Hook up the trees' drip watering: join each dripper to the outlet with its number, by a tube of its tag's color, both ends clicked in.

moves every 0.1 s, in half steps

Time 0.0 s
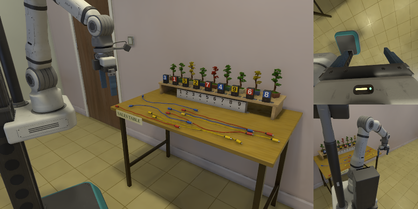C521 R452557446501600500549499413110e380457490

hold
B500500497
B501500490
B502500479
B503500465
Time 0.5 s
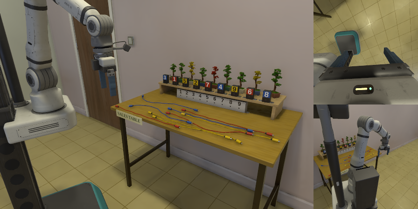C521 R451557445501600500547499412110e381457490

R500500498 B505500451
R499500498 B506500438
B507500426
R498500500 B507500415
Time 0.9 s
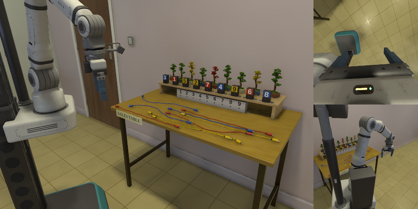C521 R446557433501600500536499407110e381457487

B509499405
B509499396
R500500498 B509499387
R498500498500502500500 B510498381
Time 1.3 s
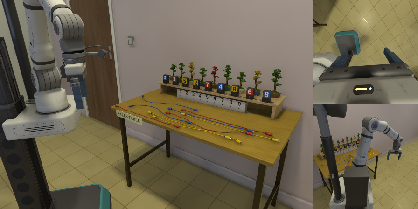C521 R434557415501600499516499401110e382457481

R500502498 B510497380
B508499380
B509498379
B512494386
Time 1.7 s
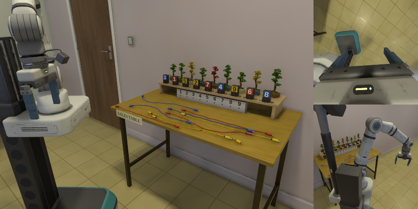C521 R412557396501600499489499401110e380457474

B509497395
B506500401
B508495411
B507495420
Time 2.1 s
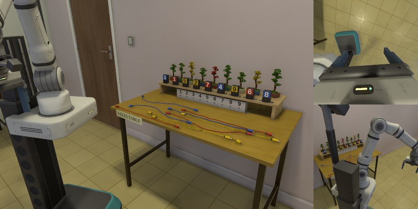C521 R393558384500600500468500405110e377457468

R504504495 B504498432
B504496438
B504494451
R505508491 B501496462
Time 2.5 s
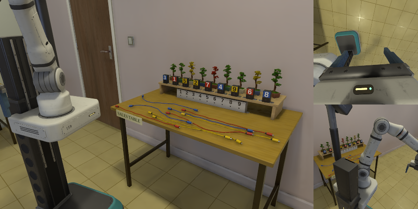C521 R380558380500600500456500410110e375457465

B500496472
B501495484
R502502493500498500500 B504495491
R503500500 B510495495
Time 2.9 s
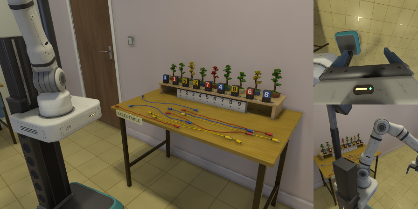C521 R377557380501600499453500412110e375457464

B518495498
B526496504
B533497509
B540498512
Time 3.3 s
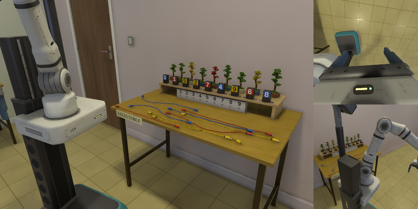C521 R384557374501600499451499413110e383457459

B545498512
B550499512
B553499511
B556500511
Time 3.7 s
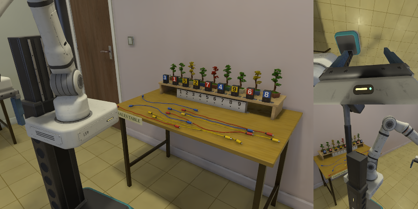C521 R402557364500600499451499413110e400457449

B557500511
B558500511
B557501511
B555501511
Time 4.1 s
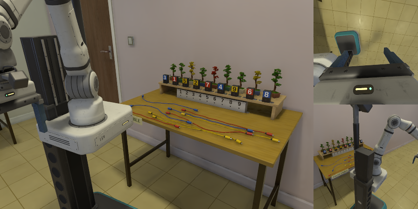C521 R422557352500600499451499413110e420457438

B552502510
B548502510
B543502510
B536502510
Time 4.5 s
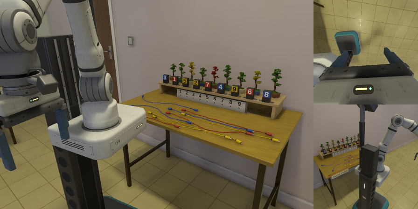C521 R439557343500600499451499413110e437457428

B529503509
B522503508
B514503506
B507503504
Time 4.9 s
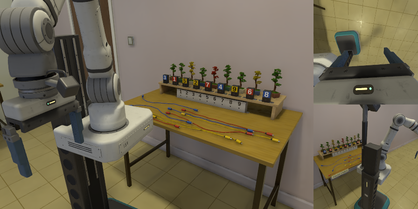C521 R447558339500600499452499412110e445457424

B502504506
B501504513
B502504524
R503500500 B503504536
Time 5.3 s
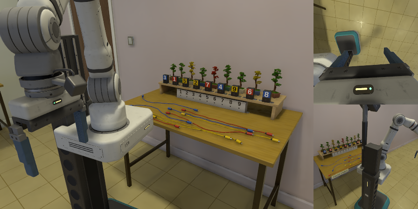C521 R451557339500600499455499411110e447457423

B503504548
B504504559
R503500500 B505504570
B506504581
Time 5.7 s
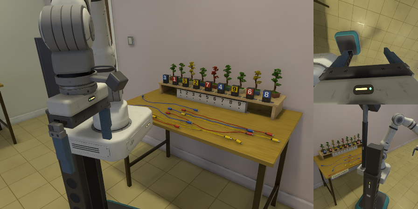C521 R467557342501600499465499406110e452457424

B507504590
B508504599
B509505605
B509505609
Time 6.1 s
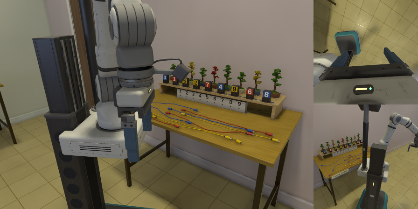C521 R493557350501600499485499401110e461457428

R501500502 B509504613
R500500500500498500500 B509505618
B510507620
B508504620
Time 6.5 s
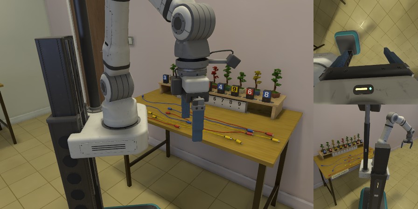C521 R521557367500600499511499401110e471457434

B507505620
B510510610
B508507601
B507505598
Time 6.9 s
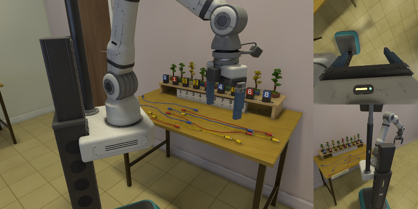C521 R545557390501600500537499407110e479457442

R495502489 B509510586
B506509575
B503506570
R496502484 B503510561
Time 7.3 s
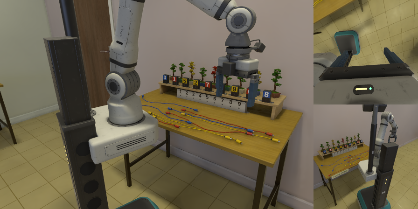C521 R559558410501600500554500416110e485457451

R502498509500502500500 B502511554
B500509546
B500511538
R499500502 B499512527
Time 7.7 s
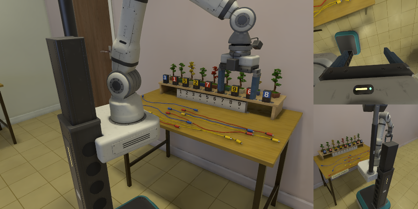C521 R565557424501600500561499421110e487457456

B498511518
hold
R501500498
hold
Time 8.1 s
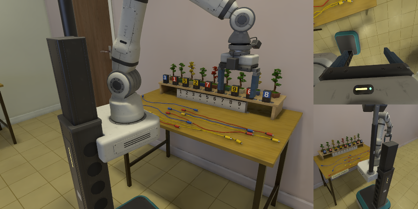C521 R565557425501600500562499422110e487457457

hold
hold
hold
hold
hold
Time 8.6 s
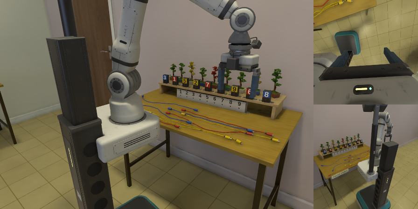C521 R565557425501600500562500422110e487457457

B500500500
R500506500e500508500
R502518501e500518500
R500530500e500530500
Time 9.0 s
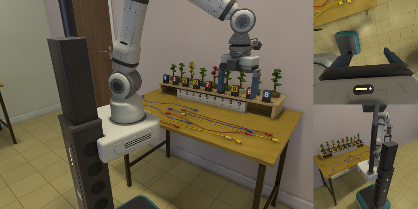C521 R566559425501600500562500422110e488459457

R498540499e500538500
R500550500e503544499
R500556500e505546498
R500550500e503544499
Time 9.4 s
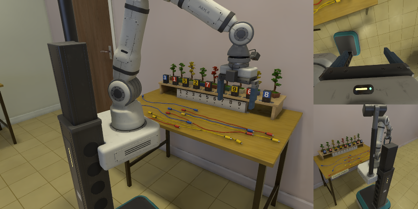C521 R565568425501600500562500422110e488467456

R500544500e500544500
R500542500e497544501
R500544500e500546500
R500544500e500546500
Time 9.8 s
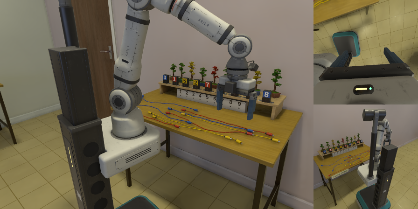C521 R565578425501600500562500422110e488476456

R500542500e500546500
R500544500e500546500
R500544500e500546500
R500546500e500546500
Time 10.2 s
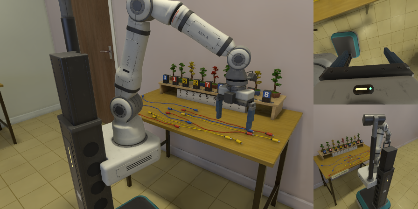C521 R565587425501600500562500422110e488485456

R500544500e500546500
R500544500e500546500
R500546500e500546500
R500546500e500546500
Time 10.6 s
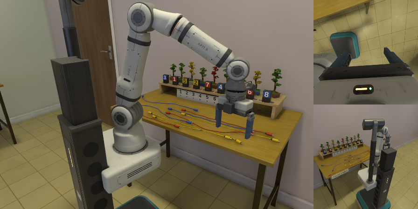C521 R565596425501600500562500422110e488495456

R500546500e500546500
R500544500e500546500
R500542500e497544501
R500536500e497544503
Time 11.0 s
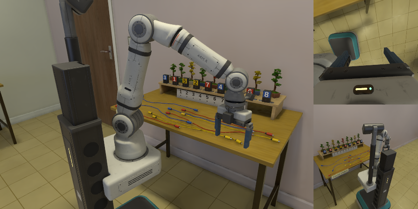C521 R565605425501600500562500422110e488504456

R500526500e495536502
Re497522501
hold
hold
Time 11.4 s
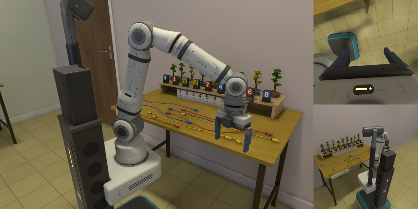C521 R565608425501600500562500422110e487509457

hold
hold
R500502500
R502502501500500500460
R507502508501504498460
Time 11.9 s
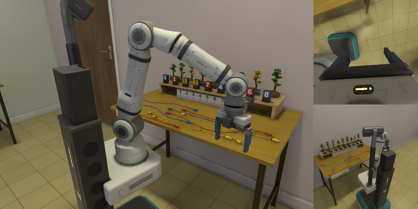C521 R566608425501600500562500422110e488509457

R517502516502510496460
R532504530505518494460
R547508541506524492460
R560510551508530488460
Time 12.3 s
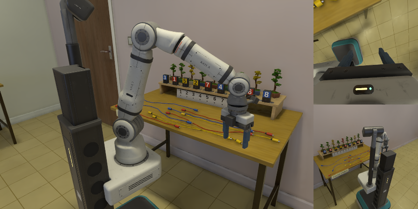C521 R573610432506600503551500414074e490509457

R566510558507534485460
R569510560507536485460
R569512560507536485465
R569512560505536485500
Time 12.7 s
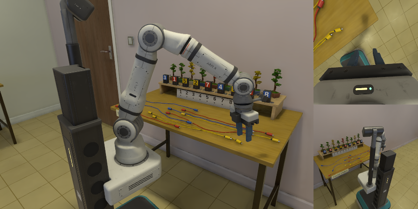C521 R586612444516599505528500404038e495511459

R569510562503536484500
R569510562503536484500
R569512560503536484500
R570512558501536483500
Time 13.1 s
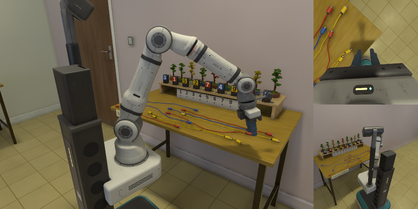C521 R600614456528596501503500400026e502513462

R569510560499536482500
R569510562498536484500
R569510560498536484500
R569510560497536483500
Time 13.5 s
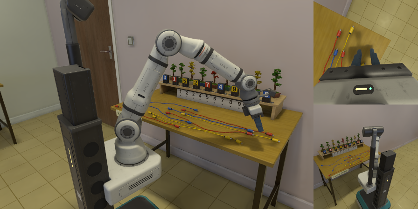C521 R614616468537593491478500402026e510517468

R568510559497536483500
R569510560496536485500
R570512558494536484500
R568512557491536485500
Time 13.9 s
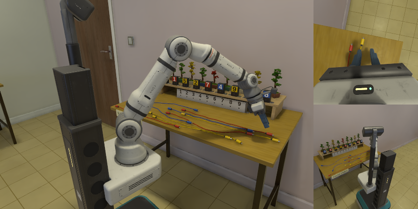C521 R628618481543588478455499411026e520523476

R564514558491536485500
R558516551493534486500
R549520542494528489500
R532518526495520491500
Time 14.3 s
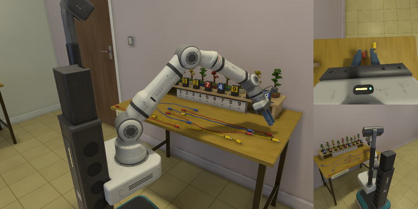C521 R639622490543583465437500422026e531534486

R518516515496512494500
R505510504499506497500
hold
hold
hold
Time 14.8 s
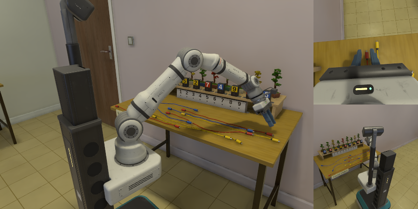C521 R640624491543582462434500425026e534538488

hold
R497510503
R494524504500502500500
R490542507
R490554508500502500500
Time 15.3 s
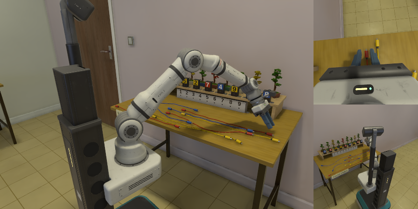C521 R639628492542582462433500426026e535539489

R492550507500502500500
R497540503
R500528500
R500522500
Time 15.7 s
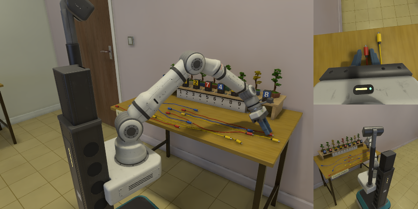C521 R638637493542582461432500426026e537542490

R500512500
hold
R498506499500500500500
hold
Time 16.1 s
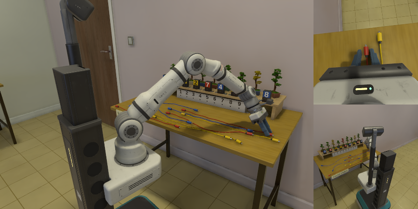C521 R638638493543582461432501426026e537542491

hold
hold
R498502499
R497498501499500502474
hold
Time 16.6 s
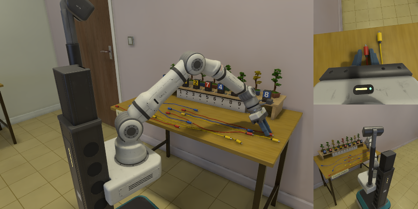C521 R638638493543582461432500426019e537542491

hold
hold
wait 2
R501486498500498500500
R500470500500494500500
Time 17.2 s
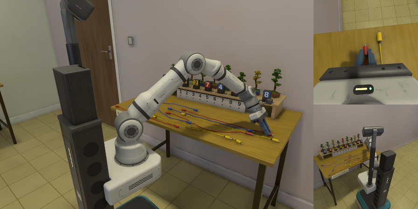C521 R638637493542582461433500426013e537542490

R496448509500486500500
R493436521500476500500
R491442535500468500500
R488458545500462500500
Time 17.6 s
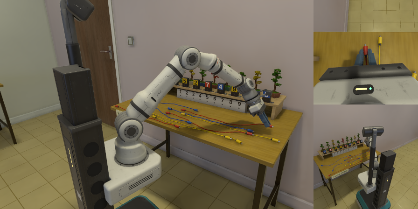C521 R637626497548582468444500417013e531535489

R488472551500458500500
R487476553500458500500
R488476551502458501500
R488478551502458501500
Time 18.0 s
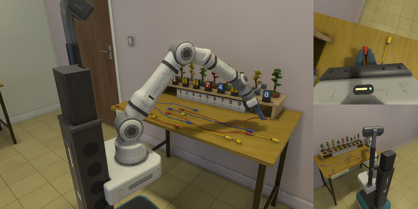C521 R634621507555582483470500404013e525529489

R486476551500458500500
R485476552500460500500
R485476552500460500500
R488476551502458501500
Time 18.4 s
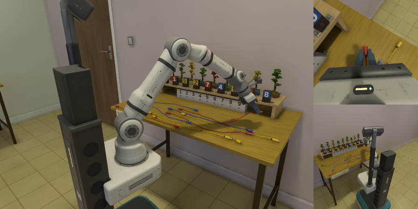C521 R631616518558582499498500400013e520526488

R488476551502458501500
R488476551500458500500
R487478553500458500500
R487478553500458500500
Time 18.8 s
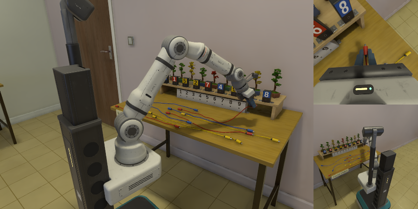C521 R629611528556581516527500404013e518524488

R490484555500458500500
R492488556500456500500
R494492557500456500500
R499496556502458501500
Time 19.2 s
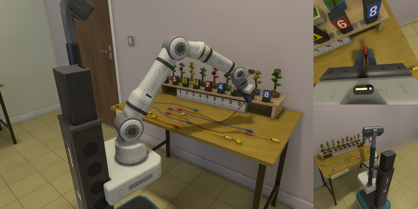C521 R627609539549582531554500416013e519525489

R500504557502460501500
R505512553500464500500
R506510540500474500500
R505508527500484500500
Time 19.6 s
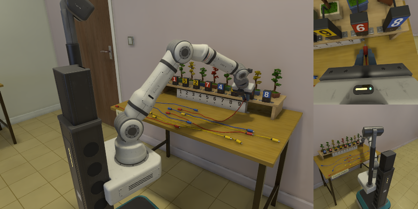C521 R628610549540582542572500431013e524529491

R503506512500492500500
R500502504501496498500
hold
hold
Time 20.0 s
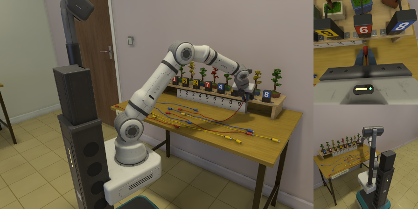C521 R628611551539581544575500434013e525530492

hold
R509496509
R516494518
R522496523
